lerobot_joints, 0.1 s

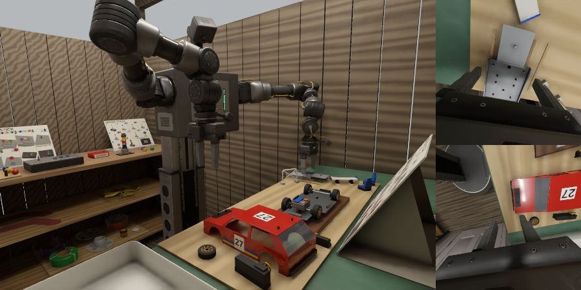R joints 116 39 -114 135 -71 9 -92, 397 -251 1045, 0 0 -100, 99 11 0, 47. L joints 94 64 -119 124 -68 -13 -26, 371 406 896, 0 0 -100, 11 -99 0, 110. Torso joints 788. Base. Camera 960 -720 1215, -73 66 -16, 68 74 -3
{"right_j1.pos": 116.0, "right_j2.pos": 38.6, "right_j3.pos": -113.9, "right_j4.pos": 135.4, "right_j5.pos": -70.8, "right_j6.pos": 9.0, "right_j7.pos": -92.2, "right_grip.pos": 43, "left_j1.pos": 94.4, "left_j2.pos": 64.1, "left_j3.pos": -119.5, "left_j4.pos": 124.4, "left_j5.pos": -67.5, "left_j6.pos": -12.6, "left_j7.pos": -26.3, "left_grip.pos": 100, "t1.pos": 788.5, "forward.pos": 0.0, "left.pos": 0.0, "turn_left.pos": 0.0}

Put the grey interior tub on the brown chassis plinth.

{"right_j1.pos": 116.0, "right_j2.pos": 38.6, "right_j3.pos": -113.9, "right_j4.pos": 135.4, "right_j5.pos": -70.8, "right_j6.pos": 9.0, "right_j7.pos": -92.2, "right_grip.pos": 43, "left_j1.pos": 91.4, "left_j2.pos": 63.6, "left_j3.pos": -119.8, "left_j4.pos": 122.6, "left_j5.pos": -65.0, "left_j6.pos": -14.5, "left_j7.pos": -28.0, "left_grip.pos": 100, "t1.pos": 788.5, "forward.pos": 0.0, "left.pos": 0.0, "turn_left.pos": 0.0}
